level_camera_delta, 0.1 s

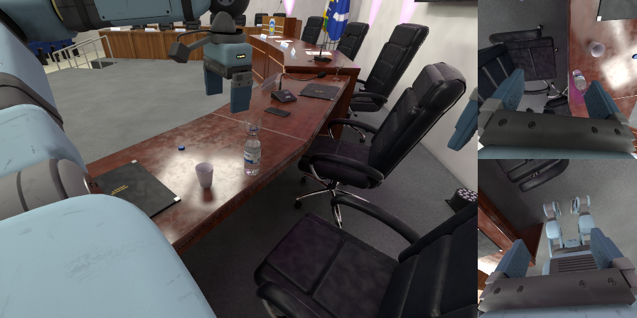R 264 111 165, 0 100 0, 59 0 -81, 94. L -26 157 460, -4 100 3, -54 -5 84, 94. Camera 1457, 0 57 83, 100 0 0

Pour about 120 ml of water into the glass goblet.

R500500500 L498504509503512508500
